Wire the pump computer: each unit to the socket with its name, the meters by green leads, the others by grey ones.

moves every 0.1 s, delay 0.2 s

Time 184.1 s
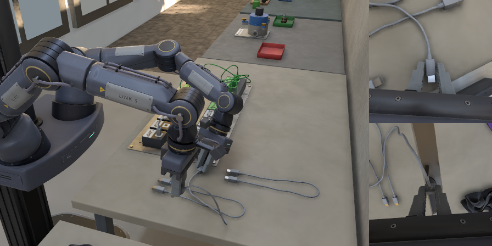C530 R491653426492600504460500408015e422578444 L508690495462587467435500576027e480621572

L499499500501500499500
L498500500506500492500
L497501499513500485500
R499499500500500499500 L496500498519500477500
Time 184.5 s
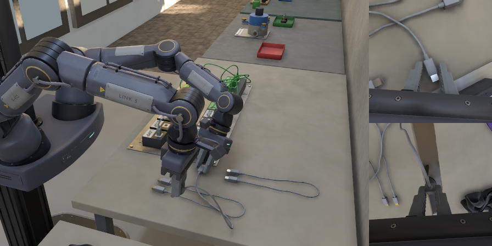C530 R491653426492600504460500408015e422578444 L509690495463587469435500576027e480621572

R499499500 L497500498523500472500e488461469
L498499499525500470500
L499498500525500470500
L500497501525500470500
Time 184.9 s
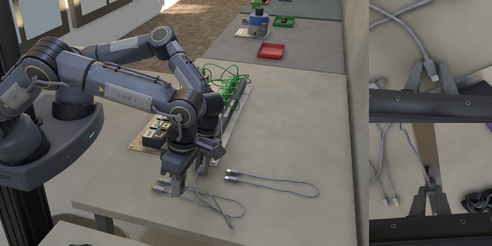C530 R491653425492600504460500408015e421578444 L507691494495600496435500576027e477607564

L500496502526500470500e475492444
L501497502526500470500e474505443
L500497502525500470500
L500497502522500473500
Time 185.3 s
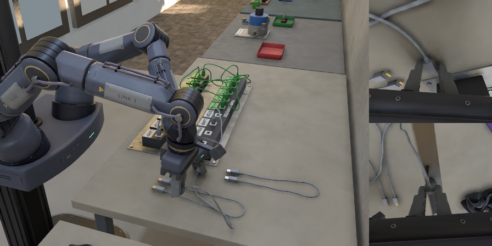C530 R491653425492600504460500408015e421578444 L508690495531591527435500576027e468597543

L500496501517500479500
L500498501510500488500
hold
hold
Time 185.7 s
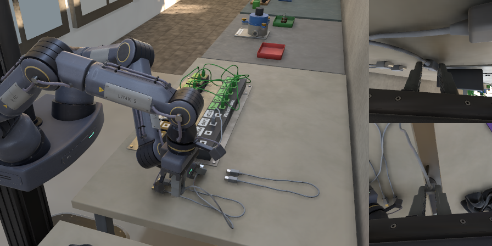C530 R491653425492600504460500408015e421578444 L508689495562559553435500576027e458603523

L499500502
hold
hold
L499500502
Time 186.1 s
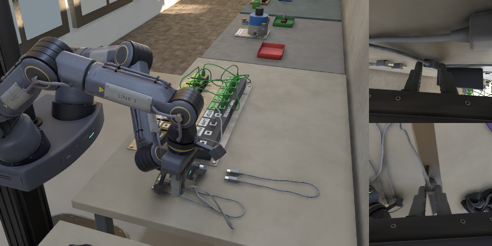C530 R491653425492600504460500408015e421578444 L508689495562557553435500576027e456604521

L500501502
hold
hold
L499499501
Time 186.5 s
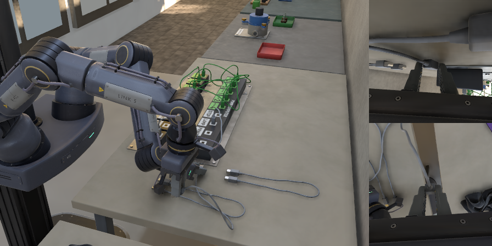C530 R491653425492600504460500408015e421578444 L508689495562557553435500576027e457604521

hold
L499494501
L499485501
L499477501
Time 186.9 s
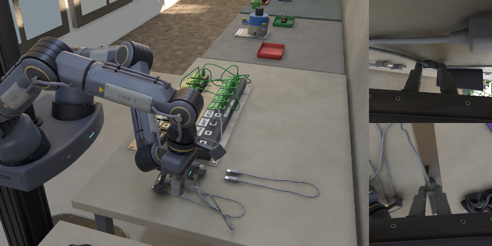C530 R491653425492600504460500408015e421578444 L508689495562557553435500576027e457604521

L500474501
L500480501
L499490501
hold
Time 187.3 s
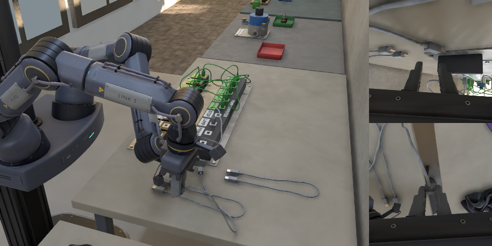C530 R491653425492600504460500408015e421578444 L509680495562557553435500576027e456599523

hold
hold
L499502502497492500503
L499504503494483501500
L500505503490476502500
